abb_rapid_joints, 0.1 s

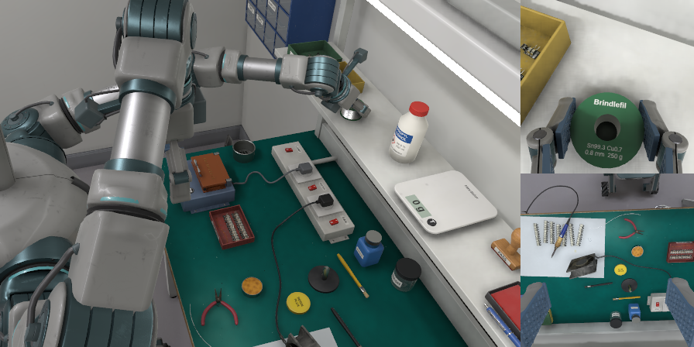R joints 165 39 -102 97 -29 115 -113, 258 -180 1353, 0 0 -100, 0 100 0, 96. L joints 112 7 -100 44 -113 73 61, 786 141 1151, 69 27 -67, 36 -93 -1, 55. Torso joints 318. Base. Camera 172 -656 1812, 31 66 -69, 93 -36 8
T_ROB_R: MoveAbsJ [165.2,39.0,-101.7,96.9,-28.7,115.2,-113.3], vmax, fine, tool0;
T_ROB_R: g_MoveTo 96.0;
T_ROB_L: MoveAbsJ [112.0,7.4,-99.7,44.3,-113.4,72.6,61.2], vmax, fine, tool0;
T_ROB_L: g_MoveTo 54.6;
Set_torso [317.7];
Set_base [0.0,0.0,0.0];

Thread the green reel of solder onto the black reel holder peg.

T_ROB_L: MoveAbsJ [112.2,7.2,-99.6,44.0,-113.2,72.8,60.9], vmax, fine, tool0;
T_ROB_L: g_MoveTo 44.8;
Set_base [0.0,0.2,0.0];
